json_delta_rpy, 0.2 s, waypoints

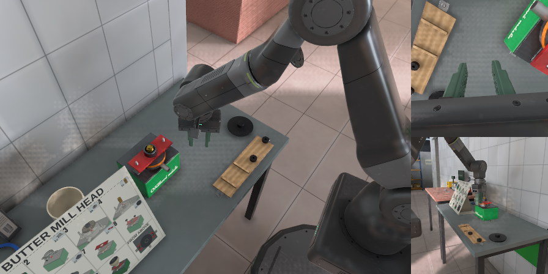R 559 -2 147, 0 0 -100, 89 46 0, 35. Base. Camera 284 481 868, 29 -55 -78, -87 -50 3

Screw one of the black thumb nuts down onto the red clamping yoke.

{"arm": {"position": {"x": -32.0, "y": -27.4, "z": -12.8}, "rotation": {"roll": 0.0, "pitch": 0.1, "yaw": 9.0}}, "base": {"forward": 0.2, "left": 0.2, "turn_left": 0.0}}
